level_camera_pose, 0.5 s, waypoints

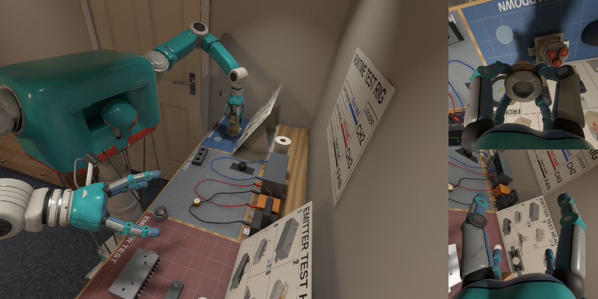R -135 353 293, 87 34 36, 42 -12 -90, 126, tips 0 -73 123, 72 0 123, 0 72 123, -72 0 123. L 80 522 1044, -1 100 -1, -27 0 96, 53, tips 0 34 122, 33 0 122, 0 -33 123, -33 0 122. Base. Camera 664, 3 58 82, 100 -5 0
R466588323587534536542488410126t500500500i500500500m500500500r500500500 L520631511499600499473500596053t500500500i500500500m500500500r500500500 B500500500

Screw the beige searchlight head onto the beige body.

L523636530499600500450500587038t500489497i482504494m499516496r517504495
